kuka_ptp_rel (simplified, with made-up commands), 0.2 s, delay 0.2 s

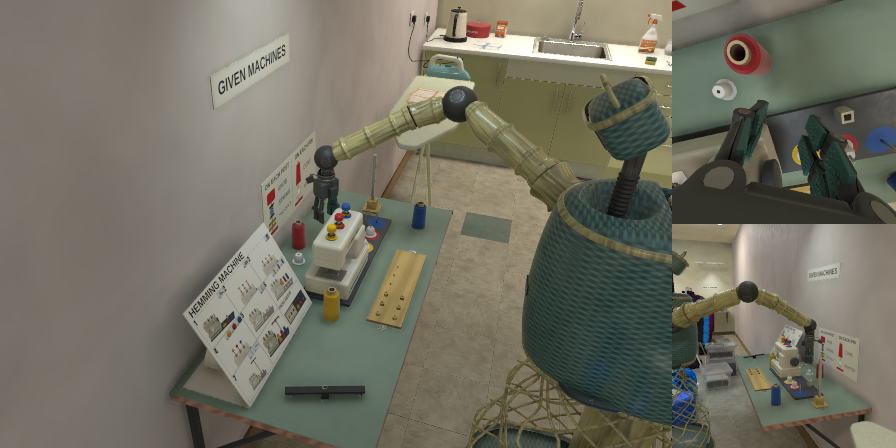R joints 118 36 32 74 -53 -61 49, 888 -419 888, 0 1 -100, -55 -84 -1, 51. Torso joints 609. Base. Camera 384 1220 1933, 23 -81 -54, -96 -28 2

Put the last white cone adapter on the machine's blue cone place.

PTP_REL {A1 -2.93, A2 -3.45, A3 0.23, A4 -2.14, A5 1.21, A6 1.79, A7 8.26}
